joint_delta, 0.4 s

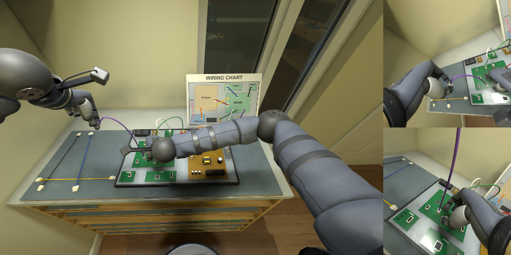R joints 77 10 -100 103 29 -67 107, 491 132 115, 5 33 -94, 99 12 9, 14, tips 15 27 124, 15 67 125, 7 44 74, -10 40 66, -21 39 60. L joints 84 57 -59 128 65 -106 74, 472 239 328, -1 0 -100, -97 -25 1, 2, tips 16 -34 125, 16 -58 127, 6 -45 63, -10 -43 56, -22 -41 51. Torso joints 792. Base. Camera 130 -10 625, 70 -8 -71, -11 -99 0

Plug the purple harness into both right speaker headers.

R489468500466506499493493t500504500i500495500m500500500l500500500 L500499500500500499501498t502490497i501511496m500500500r500500500l501501501 B500500500
